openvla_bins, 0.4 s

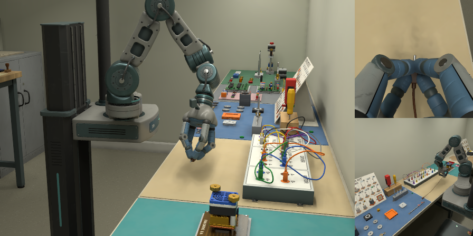R 51 112 1401, -19 94 -27, -44 16 88, 7, tips 0 -8 157, 10 0 157, 0 18 155, -17 0 155. Base. Camera 525, 1 -97 -24

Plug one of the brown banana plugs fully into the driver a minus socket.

134 121 124 128 135 123 0 128 127 128 130 128 129 128 130 128 126 128 129 128 128 128
